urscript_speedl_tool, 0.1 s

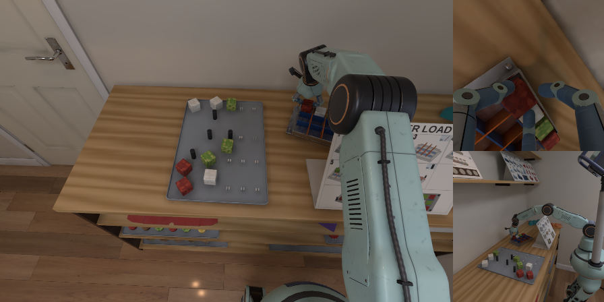R 336 619 675, 29 90 32, 94 -33 9, 40, tips 0 -29 147, 20 12 145, -26 16 147. Base. Camera 698, 0 83 56, 100 0 0

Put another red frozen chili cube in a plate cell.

speedl(in_tool([-0.015, -0.018, 0.046, 0.00, 0.00, 0.00]), a=5)
rq_move(210)
set_thumb([0.000, 0.000, 0.000])
set_index([0.000, 0.000, 0.000])
set_middle([0.000, 0.000, 0.000])
set_base([0.000, 0.000, 0.00])
